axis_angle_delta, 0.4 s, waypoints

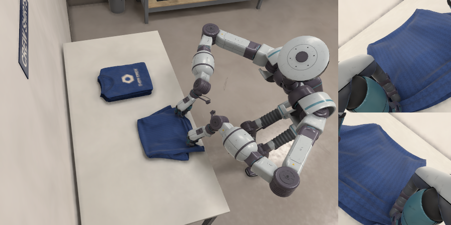R 730 -140 25, -1 0 -100, 99 10 -1, 0, tips 19 58 149, 25 69 154, 5 66 153. L 731 72 25, 0 0 -100, -100 6 0, 0, tips 23 -53 151, 28 -72 154, 6 -66 152. Base. Camera 1195 788 1509, -21 -53 -82, -96 29 6

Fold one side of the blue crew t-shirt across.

right position: 1.0 -0.1 4.4; thumb: 0.6 2.2 -1.1; index: 0.4 -2.1 -1.0; middle: 0.1 -0.7 -0.4
left position: 0.9 0.0 4.4; rotation: -0.14 0.70 0.70 0.1; thumb: 0.3 -2.8 -1.3; index: 0.1 2.4 -1.0; middle: 0.1 0.7 -0.3
base: 0.0 0.0 0.0
